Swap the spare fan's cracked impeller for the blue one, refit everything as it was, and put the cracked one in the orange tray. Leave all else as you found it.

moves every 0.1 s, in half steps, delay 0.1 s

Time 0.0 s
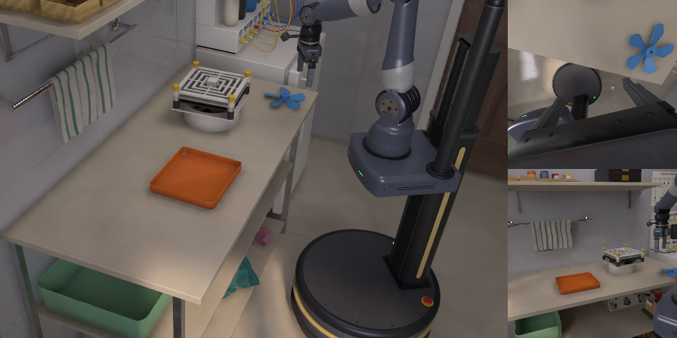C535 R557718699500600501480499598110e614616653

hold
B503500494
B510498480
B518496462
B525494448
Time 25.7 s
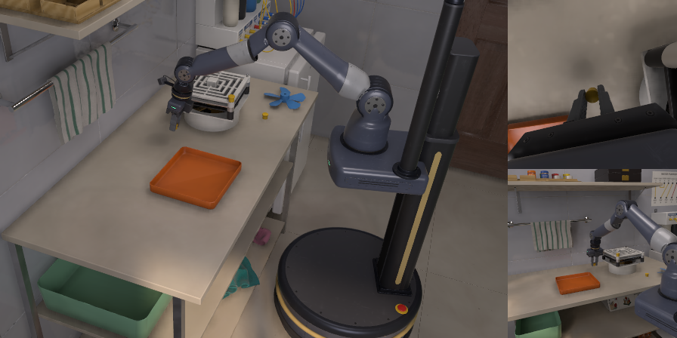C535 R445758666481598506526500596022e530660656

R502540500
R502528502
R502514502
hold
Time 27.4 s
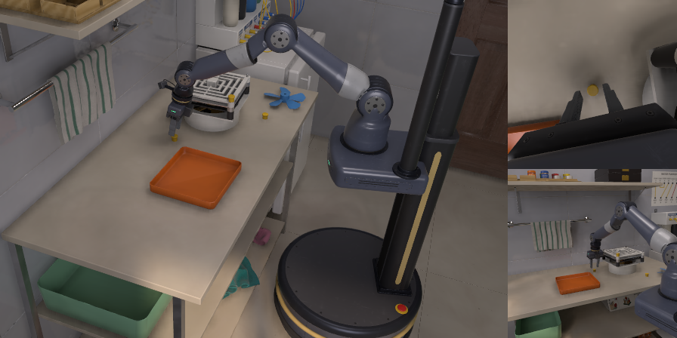C535 R445757666480598506526500596040e530660656

R530396509498500496500
R545402512498500492500
R561408515498500490500
R575424518497500488500
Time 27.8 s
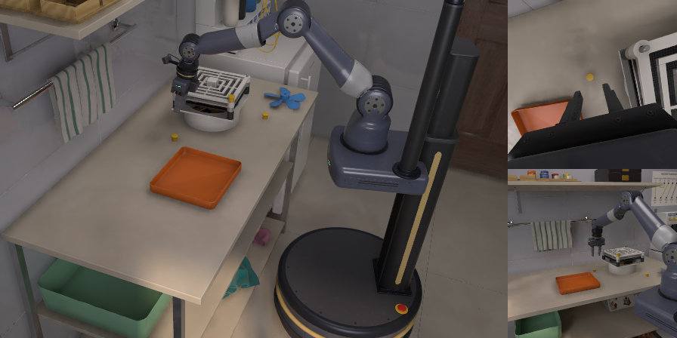C535 R451735667483598505526500596040e539647656

R587434522497500488500
R597450525497500488500
R603462527497500488500
R607472527495500488500
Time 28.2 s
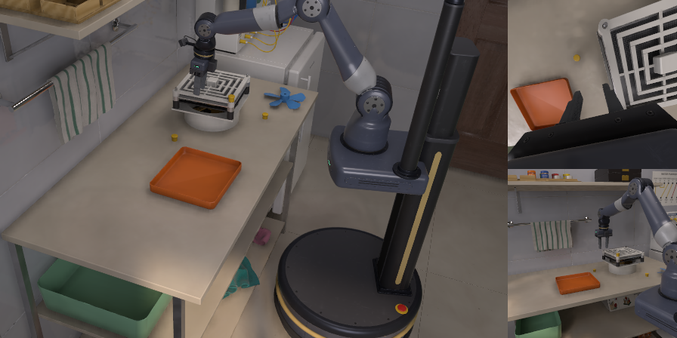C535 R469721672491600503526500596040e553634657

R603478527495500488500
R585496522498500490500
R559514515500500494500
R532526508500500496500
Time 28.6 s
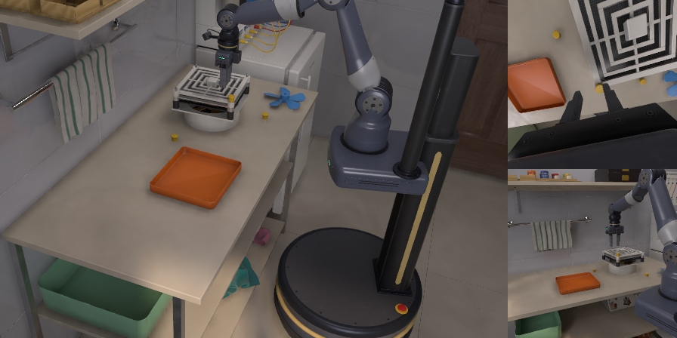C535 R490717677498600500526500596040e566626659

R512528503
R502524500
R500518500
R502512500
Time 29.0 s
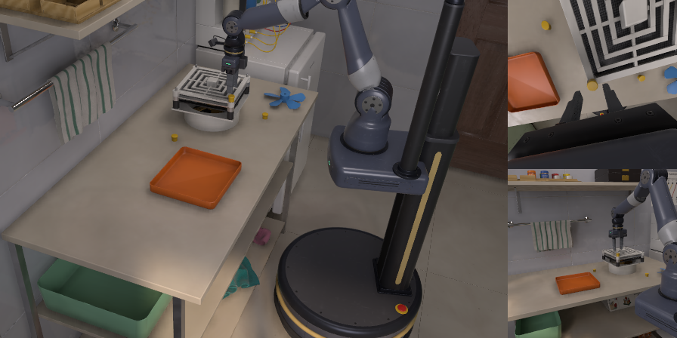C535 R494723678500600500526500597040e566626659

hold
hold
R500500500
hold
hold
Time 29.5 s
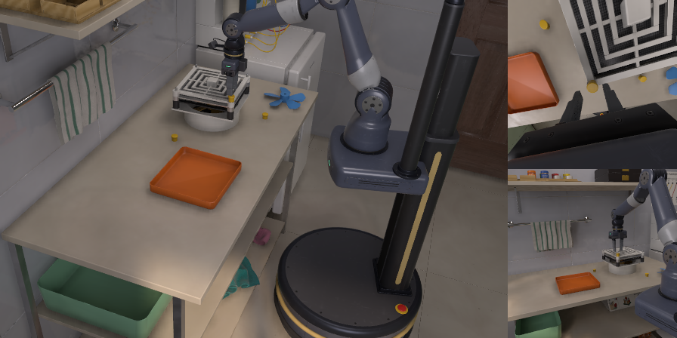C535 R494724678500600500526500597040e566626659

R502516500
R502534498
R502538498
R500530498
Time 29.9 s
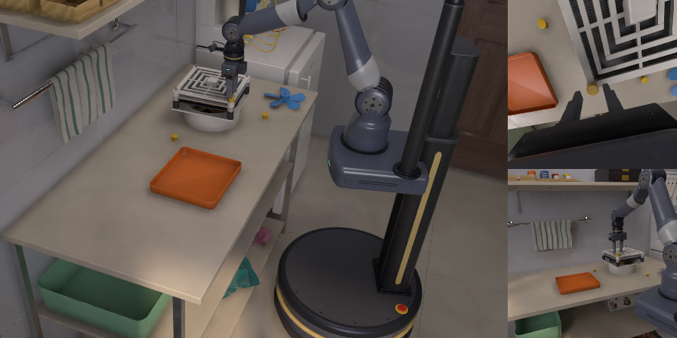C535 R494728678500600500526500597040e564627660

R502524498
R502520500
R502512502
hold
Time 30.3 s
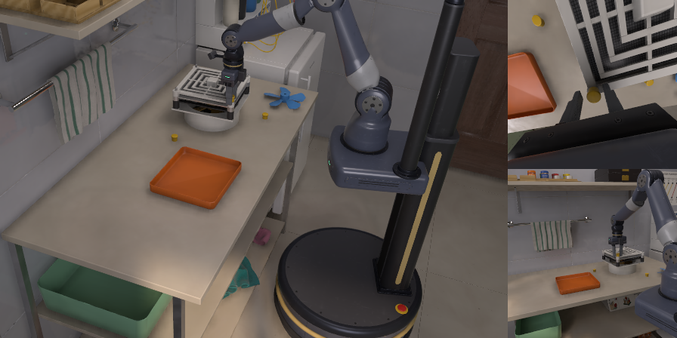C535 R494733677500600500526500597040e562629660

hold
R500508500498500500460
hold
hold
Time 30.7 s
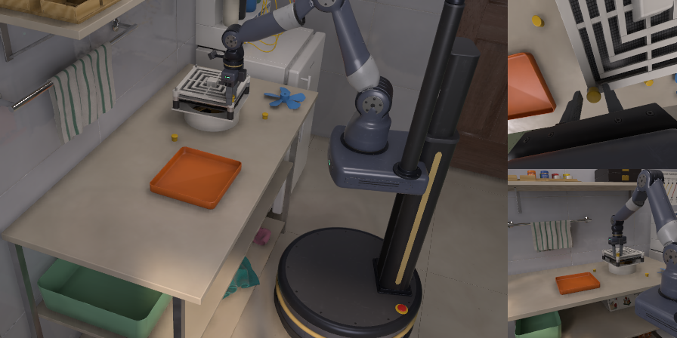C535 R494733678500600501526499597036e562629660

R500508496
hold
hold
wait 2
R500508496492500500500
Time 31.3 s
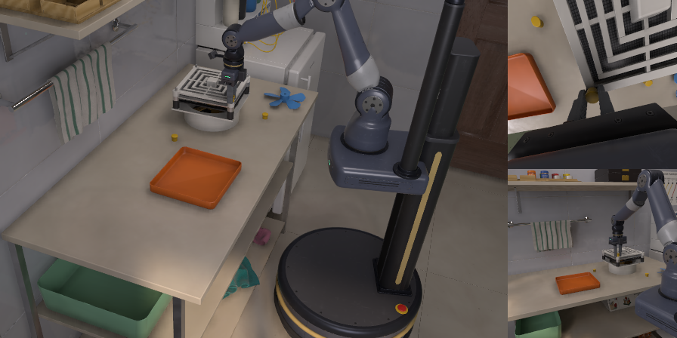C535 R494733678500600501526499597022e562629660

R500506496486500503500
R500504496482500505500
R500504498486500503500
R500498498502500500500
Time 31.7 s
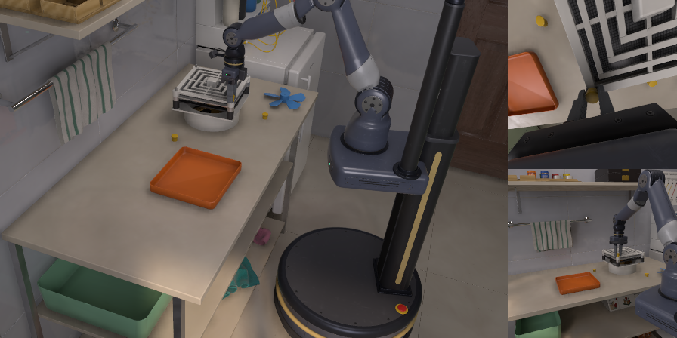C535 R494733678498600494526507596022e562629662

R500494496516500495500
R500492496514500495500
hold
hold
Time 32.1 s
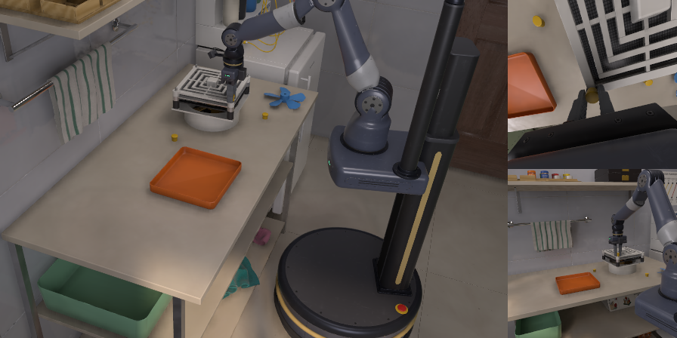C535 R494732678501600500526500597022e562629660

R500496498500500502500
hold
hold
R506468498
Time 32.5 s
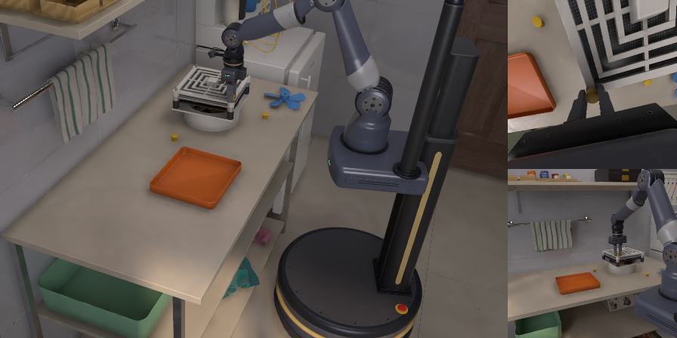C535 R494732678500600500526499597022e562628660

R516442499
R548446502
R580474508
R587514510
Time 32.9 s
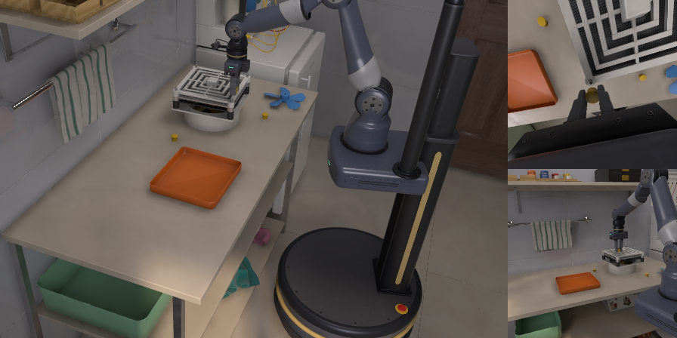C535 R498724678500600500526500597022e569624659

R576548508
R554578505
R534592502
R518598501
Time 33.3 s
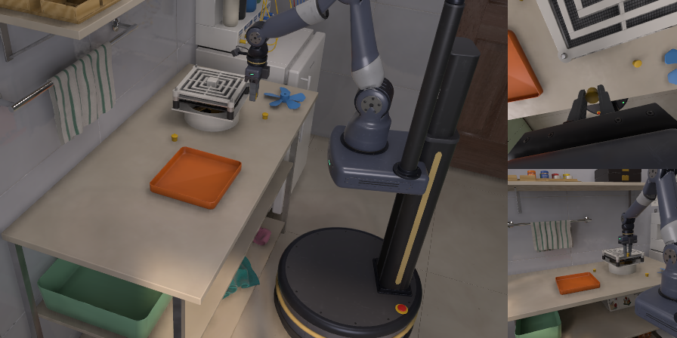C535 R514733679500600500526500597022e576622659

R512598501
R508598502
R504590502
R502572500
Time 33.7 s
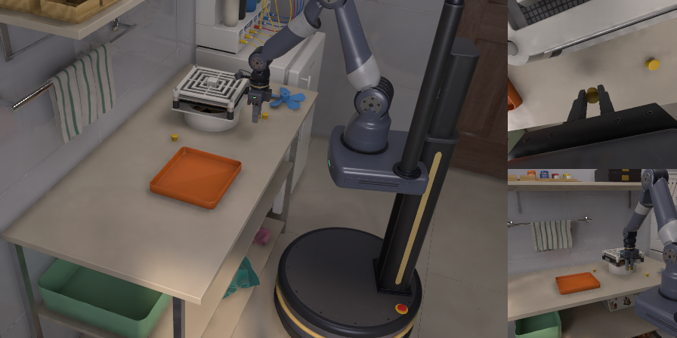C535 R517754680500600500526500597022e564628664

R502554500
R500540500
R500530500
R500514500
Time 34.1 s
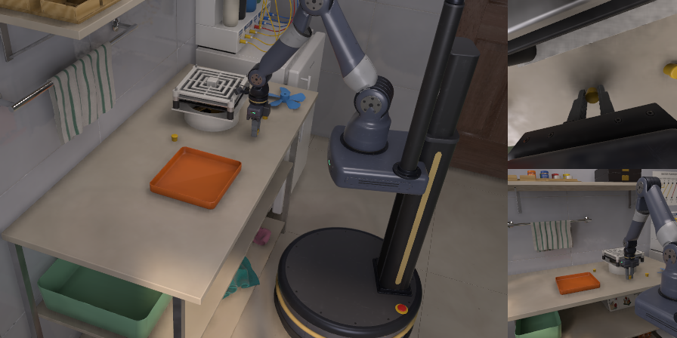C535 R517768680500600500526500597022e554635667

R502504500
hold
hold
R502502500500500500518
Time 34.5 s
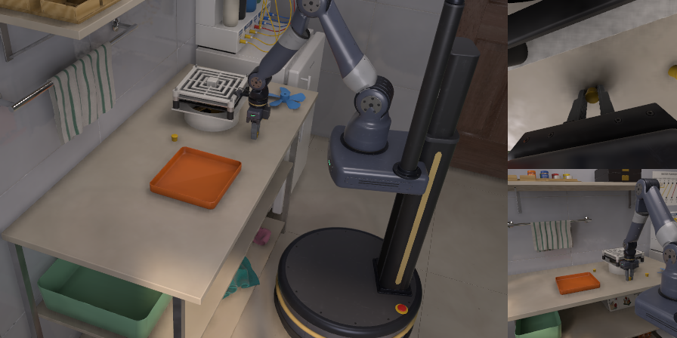C535 R517769680500600500526500597022e553636667

hold
hold
hold
hold
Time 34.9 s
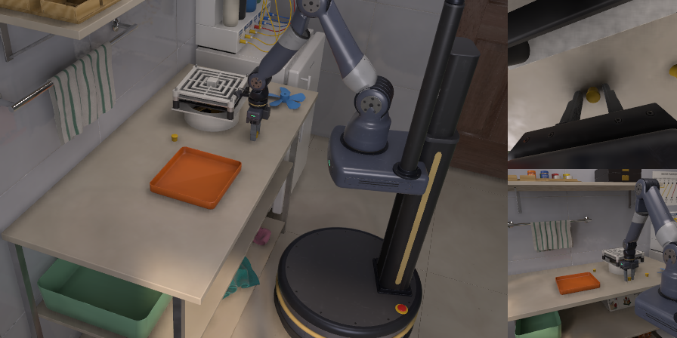C535 R517769679500600500526500597039e553636667

hold
R506476504500504502500
R508452502500510504500
R506452500503524514500
R500464502505540524500
